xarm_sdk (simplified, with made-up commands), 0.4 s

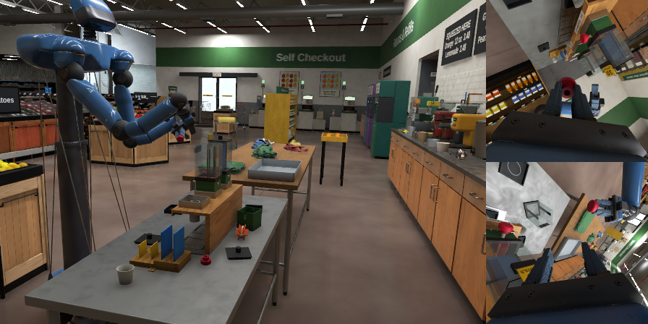R 600 -16 473, -9 79 -61, -66 41 63, 55. L 463 169 397, 39 -83 -40, 78 8 62, 22. Base. Camera 1318 -1727 634, -24 95 -18, 97 25 3
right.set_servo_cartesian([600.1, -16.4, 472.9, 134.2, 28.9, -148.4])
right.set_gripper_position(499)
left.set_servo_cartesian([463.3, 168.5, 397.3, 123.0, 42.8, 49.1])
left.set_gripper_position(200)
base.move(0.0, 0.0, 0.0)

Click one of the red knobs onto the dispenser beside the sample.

right.set_servo_cartesian([546.1, 21.5, 479.3, 123.4, 36.8, -142.1])
left.set_servo_cartesian([452.7, 158.0, 457.2, 103.8, 40.5, 27.8])
left.set_gripper_position(5)
base.move(-0.1, 0.1, 0.0)
